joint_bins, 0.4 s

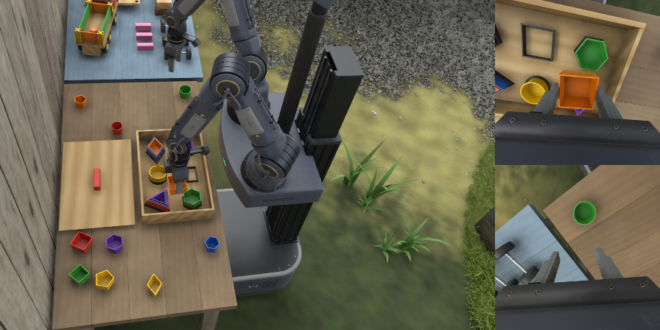R joints 18 19 -28 118 -11 32 -6, 300 -438 131, 0 0 -100, 48 88 0, 59. L joints -38 40 -27 126 -7 22 28, 347 118 106, 0 0 -100, -9 100 0, 58. Torso joints 519. Base. Camera 482 1043 1439, -23 -58 -79, -97 19 14

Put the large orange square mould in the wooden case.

128 128 128 128 128 128 128 137 90 157 144 132 142 110 157 128 128 128 128 128
